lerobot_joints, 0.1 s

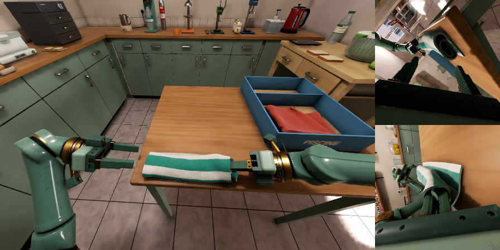R joints 121 68 -132 137 155 -11 173, 408 -99 42, 14 90 -42, 20 -44 -88, 9. L joints 22 13 22 129 146 -134 -145, 415 178 68, 12 -95 -30, 83 26 -49, 79. Torso joints 164. Base. Head 3 46. Camera 231 4 395, 70 4 -72, 5 -100 0
{"right_j1.pos": 121.1, "right_j2.pos": 67.6, "right_j3.pos": -131.9, "right_j4.pos": 136.6, "right_j5.pos": 154.6, "right_j6.pos": -10.7, "right_j7.pos": 172.6, "right_grip.pos": 8, "left_j1.pos": 22.0, "left_j2.pos": 13.0, "left_j3.pos": 21.7, "left_j4.pos": 128.6, "left_j5.pos": 146.1, "left_j6.pos": -134.2, "left_j7.pos": -144.8, "left_grip.pos": 72, "t1.pos": 163.6, "forward.pos": 0.0, "left.pos": 0.0, "turn_left.pos": 0.0, "pan.pos": 3.0, "tilt.pos": 45.7}

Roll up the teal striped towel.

{"right_j1.pos": 121.3, "right_j2.pos": 67.6, "right_j3.pos": -132.1, "right_j4.pos": 136.6, "right_j5.pos": 154.6, "right_j6.pos": -10.6, "right_j7.pos": 172.8, "right_grip.pos": 5, "left_j1.pos": 23.2, "left_j2.pos": 11.8, "left_j3.pos": 20.2, "left_j4.pos": 128.7, "left_j5.pos": 147.0, "left_j6.pos": -136.7, "left_j7.pos": -150.2, "left_grip.pos": 76, "t1.pos": 163.6, "forward.pos": -0.2, "left.pos": 0.0, "turn_left.pos": 0.0, "pan.pos": 3.0, "tilt.pos": 45.7}
